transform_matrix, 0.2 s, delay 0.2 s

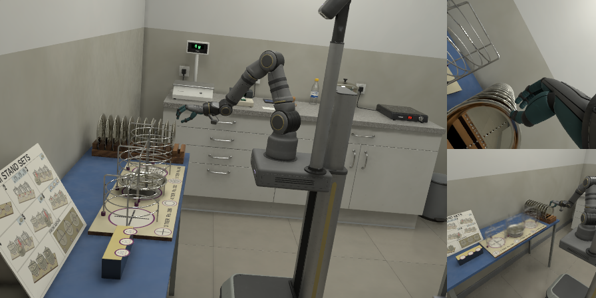R 515 -183 1028, 65 -17 -74, 76 17 63, 15, tips 13 26 104, 18 53 105, 4 53 105. Base. Camera 408 1853 1511, -5 -96 -29, -99 2 10
matrix: -0.023 0.758 0.652 0.515 0.971 0.172 -0.166 -0.183 -0.238 0.629 -0.740 1.028; gripper: 0.015; thumb: 0.013 0.026 0.104; index: 0.018 0.053 0.105; middle: 0.004 0.053 0.105
base: 0.000 0.000 0.000

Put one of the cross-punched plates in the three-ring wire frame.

matrix: 0.000 0.720 0.694 0.521 1.000 0.002 -0.002 -0.208 -0.003 0.694 -0.720 1.024; thumb: 0.013 0.025 0.104; index: 0.018 0.054 0.105
